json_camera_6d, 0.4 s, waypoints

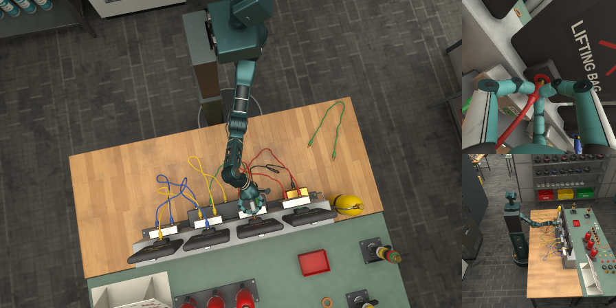R 106 280 1194, 22 94 28, -80 33 -50, 13, tips 0 -17 136, 8 5 132, -15 9 135. Base. Camera 1482, 0 -14 -99
{"arm": {"position": [0.106, 0.280, 1.194], "rotation": [0.562, 0.111, -0.820, -0.798, 0.332, -0.502], "gripper": 0.013, "thumb": [0.000, -0.017, 0.136], "index": [0.008, 0.005, 0.132], "middle": [-0.015, 0.009, 0.135]}, "base": [0.000, 0.000, 0.000]}

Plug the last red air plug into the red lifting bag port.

{"arm": {"position": [0.106, 0.279, 1.194], "rotation": [0.563, 0.111, -0.819, -0.798, 0.332, -0.503], "gripper": 0.016, "thumb": [0.000, -0.018, 0.136], "index": [0.008, 0.005, 0.132], "middle": [-0.017, 0.010, 0.135]}, "base": [0.000, 0.000, 0.000]}
